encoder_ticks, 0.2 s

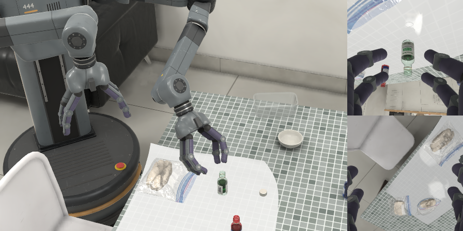R joints 106 19 -90 83 104 -97 -26, 670 17 358, 0 0 -100, 0 100 0, 151, tips 22 -87 176, 22 87 176, -22 87 176, -22 -87 176. L joints 70 68 -97 113 30 -57 -7, 718 341 91, 62 16 -77, -25 97 0, 60, tips 22 40 176, 22 -39 176, -22 -39 176, -22 39 176. Torso joints 407. Camera 1962 -198 1325, -75 26 -61, 37 93 -6
3255,2265,1026,2987,3236,941,1757,151,22,-87,176,22,87,176,-22,87,176,-22,-87,176,2844,2824,944,3328,2384,1398,1967,60,22,40,176,22,-39,176,-22,-39,176,-22,39,176,407

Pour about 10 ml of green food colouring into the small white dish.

3255,2265,1026,2987,3236,941,1757,151,22,-87,176,22,87,176,-22,87,176,-22,-87,176,2843,2822,944,3326,2383,1400,1968,62,22,41,176,22,-41,176,-22,-41,176,-22,41,176,407
